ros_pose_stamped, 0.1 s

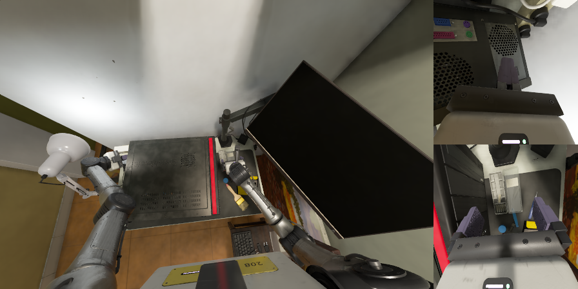R 408 -112 157, 57 3 -82, 5 -100 0, 94. L 508 479 131, 44 -57 -69, 90 26 35, 0. Base. Camera 216 -6 938, 36 -4 -93, -11 -99 0
right_pose: {position: {x: 0.4081, y: -0.1123, z: 0.1566}, orientation: {x: -0.954, y: -0.025, z: -0.299, w: 0.007}}
right_gripper: {position: 0.0940}
left_pose: {position: {x: 0.5084, y: 0.4792, z: 0.1307}, orientation: {x: 0.602, y: 0.696, z: -0.078, w: 0.384}}
left_gripper: {position: 0.0000}
base: {forward: 0.0000, left: 0.0000, turn_left: 0.000}

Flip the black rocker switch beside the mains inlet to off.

right_pose: {position: {x: 0.4080, y: -0.1126, z: 0.1566}, orientation: {x: -0.954, y: -0.025, z: -0.300, w: 0.007}}
left_pose: {position: {x: 0.5079, y: 0.4738, z: 0.1298}, orientation: {x: 0.602, y: 0.694, z: -0.082, w: 0.386}}
left_gripper: {position: 0.0005}
base: {forward: -0.0001, left: 0.0000, turn_left: 0.000}
